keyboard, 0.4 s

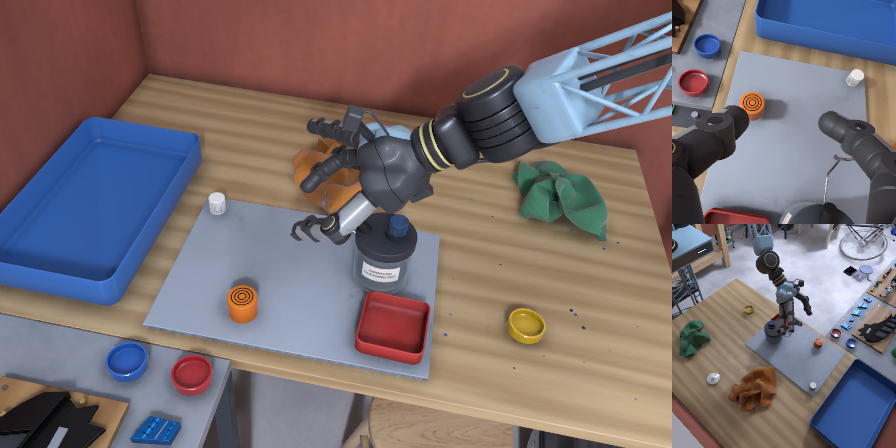R -2 538 596, -75 65 13, 9 -9 99, 60, tips 0 -42 176, 30 125 157, 0 41 178, -30 122 159. Camera 749, 4 69 72, 100 -6 0

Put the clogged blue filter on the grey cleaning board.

> d88 f12 w33 k1 l1
